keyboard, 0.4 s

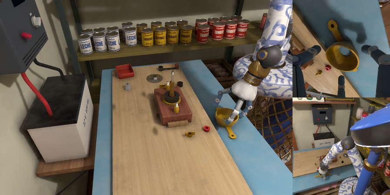R 302 541 602, -35 93 -4, 58 18 -79, 104, tips 0 -60 146, 52 30 147, -52 30 146. Base. Camera 593, -3 60 80, 100 5 0

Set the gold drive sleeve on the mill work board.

> a7 r58 w2 l2 x26 thumb 0 13 0 index -12 -7 0 middle 12 -7 0
